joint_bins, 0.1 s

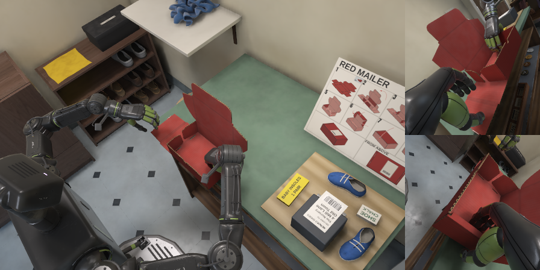R joints 78 33 -66 81 97 -79 -46, 527 -101 21, 8 -8 -99, 0 100 -8, 52, tips 15 13 124, 21 79 126, 4 81 125, -13 81 121, -27 83 110. L joints 43 75 -33 119 98 -45 -14, 455 223 78, 27 -30 -91, -61 68 -40, 46, tips 15 -17 124, 21 -77 125, 4 -77 125, -13 -78 122, -28 -80 109. Torso joints 241. Base. Camera 222 -609 1025, 30 54 -79, 74 -65 -17

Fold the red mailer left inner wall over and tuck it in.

128 128 128 128 128 128 128 161 128 128 128 128 129 127 128 128 128 128 128 128 128 128 128 112 141 125 135 121 158 134 124 128 128 128 128 128 128 128 128 128 128 128 128 128 128 128 128 128 128 128
